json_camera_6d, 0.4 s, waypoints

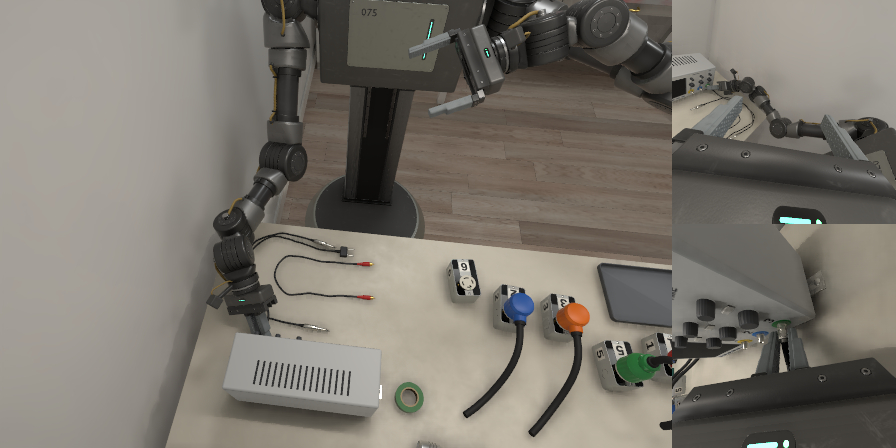R -168 264 915, 29 95 14, -86 19 48, 13. L 160 -256 710, -95 29 15, -26 -95 17, 110. Base. Camera 963, 1 -53 -85
{"right": {"position": [-0.168, 0.264, 0.915], "rotation": [-0.431, 0.262, -0.864, -0.855, 0.187, 0.483], "gripper": 0.013}, "left": {"position": [0.160, -0.256, 0.710], "rotation": [-0.190, -0.126, -0.974, -0.263, -0.949, 0.174], "gripper": 0.110}, "base": [0.000, 0.000, 0.000]}

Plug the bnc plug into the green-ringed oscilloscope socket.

{"right": {"position": [-0.167, 0.262, 0.917], "rotation": [-0.508, 0.278, -0.815, -0.778, 0.259, 0.573], "gripper": 0.000}, "left": {"position": [0.161, -0.256, 0.709], "rotation": [-0.190, -0.126, -0.974, -0.263, -0.949, 0.174], "gripper": 0.110}, "base": [0.000, 0.000, 0.000]}
